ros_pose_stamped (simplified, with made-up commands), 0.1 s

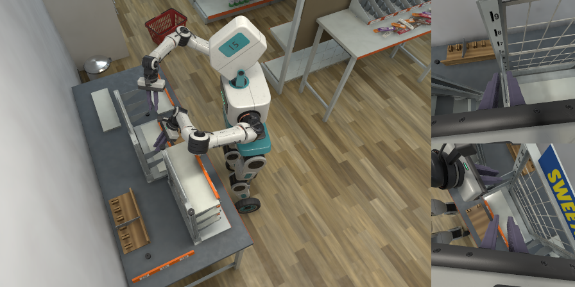R 518 -33 437, 12 28 -95, 95 -32 2, 20. L 532 125 297, 59 18 -78, 28 -96 -1, 18. Base. Camera 349 1055 1709, -8 -54 -84, -99 16 -1
right_pose: {position: {x: 0.5180, y: -0.0326, z: 0.4368}, orientation: {x: -0.803, y: -0.576, z: -0.131, w: 0.082}}
right_gripper: {position: 0.0195}
left_pose: {position: {x: 0.5322, y: 0.1255, z: 0.2969}, orientation: {x: -0.936, y: -0.130, z: -0.324, w: 0.048}}
left_gripper: {position: 0.0181}
base: {forward: 0.0000, left: 0.0000, turn_left: 0.000}

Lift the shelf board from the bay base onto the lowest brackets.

right_pose: {position: {x: 0.5139, y: -0.0400, z: 0.3869}, orientation: {x: -0.780, y: -0.612, z: -0.114, w: 0.064}}
right_gripper: {position: 0.0256}
left_pose: {position: {x: 0.5151, y: 0.1167, z: 0.3230}, orientation: {x: -0.934, y: -0.149, z: -0.320, w: 0.061}}
